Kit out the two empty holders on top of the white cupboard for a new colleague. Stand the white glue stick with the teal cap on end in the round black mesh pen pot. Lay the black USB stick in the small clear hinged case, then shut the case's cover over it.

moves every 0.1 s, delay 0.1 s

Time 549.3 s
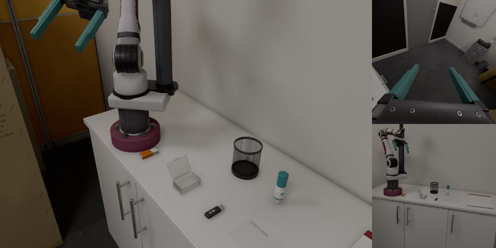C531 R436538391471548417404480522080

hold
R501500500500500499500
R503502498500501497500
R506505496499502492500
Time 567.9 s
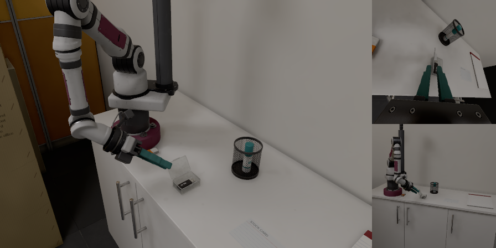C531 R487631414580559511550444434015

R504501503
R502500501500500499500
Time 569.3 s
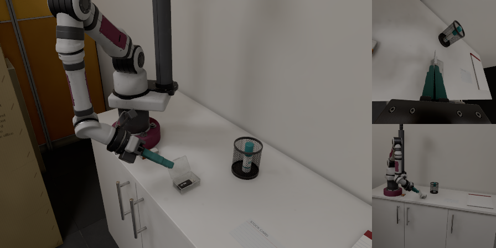C531 R488631415579560512551447433001

R503497496513500509500
R503498496515500510500
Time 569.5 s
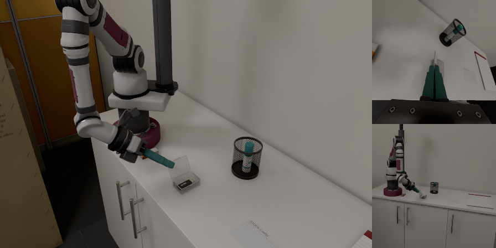C531 R489630414575564518554456429001

R503498495515500511500
R504498495515500511500
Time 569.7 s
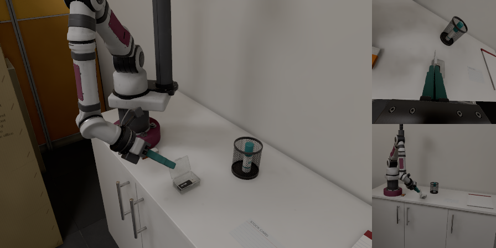C531 R489630413570567525557468425001

R504499496515500510500
R504499496515501510500
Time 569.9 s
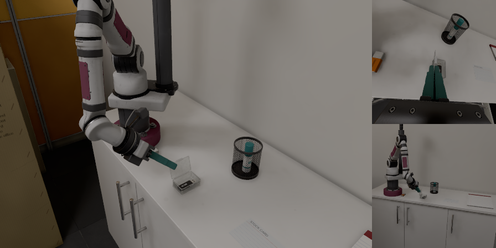C531 R490629412564570532560481422001

R503499495515501511500
R503500495515500511500
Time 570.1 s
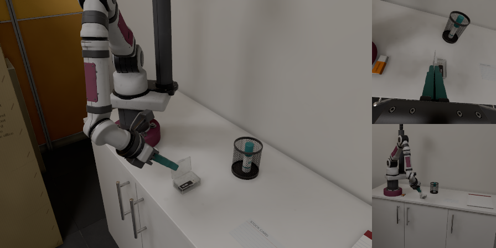C531 R491629411559571539560494421001

R504501496514500510500
R503501497512501508500
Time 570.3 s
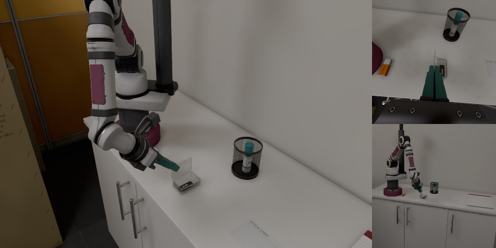C531 R491629410553571547561508421001

R502500497509501506500
hold
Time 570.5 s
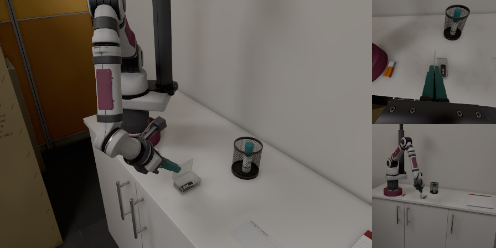C531 R492629410549570553559517422001

R501500499501500501500
hold
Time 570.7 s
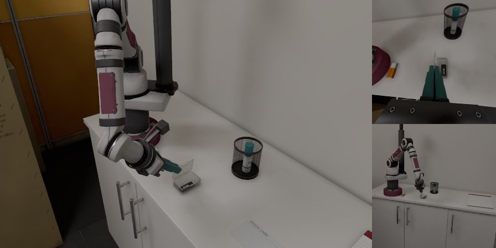C531 R492629409548569554559520422001

hold
R500500500500500500527
